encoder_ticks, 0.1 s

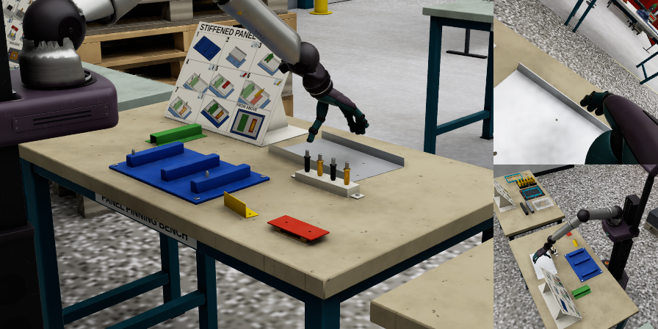R joints -13 73 -20 63 62 16 -48, 750 53 60, -2 1 -100, 100 8 -2, 96, tips 15 -24 116, 21 118 117, 4 119 118, -12 119 114, -28 115 94. Torso joints 851. Camera -415 -1499 653, 48 81 -32, 86 -51 -2
1899,2882,1824,2767,2756,2228,1506,96,15,-24,116,21,118,117,4,119,118,-12,119,114,-28,115,94,851

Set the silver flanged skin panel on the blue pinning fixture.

1899,2888,1825,2762,2757,2220,1510,96,15,-25,116,21,118,117,4,118,118,-13,120,114,-28,115,94,851
